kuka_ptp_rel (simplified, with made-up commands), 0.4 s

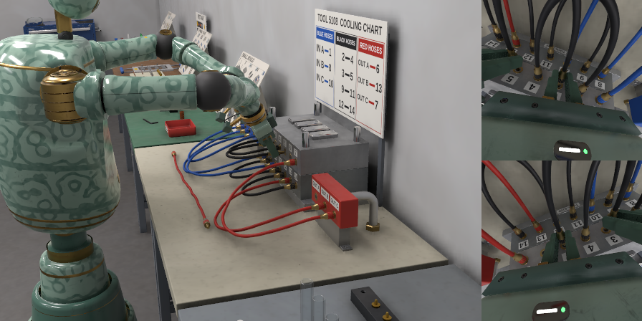R joints 97 14 -104 82 -130 68 -119, 594 -7 132, 44 18 -88, 0 98 19, 14. L joints 103 27 -112 90 -120 59 -122, 594 92 133, 42 -19 -89, 1 98 -21, 14. Torso joints 356. Base. Camera 129 -1578 656, 22 92 -32, 97 -24 -4

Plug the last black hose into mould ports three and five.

R: PTP_REL {A1 -0.88, A2 -1.81, A3 0.56, A4 -6.19, A5 2.79, A6 -1.39, A7 -4.45}
R: GRIP(0.4)
L: PTP_REL {A1 -1.24, A2 -1.98, A3 0.73, A4 -6.09, A5 3.27, A6 -0.76, A7 -4.80}
L: GRIP(0.2)
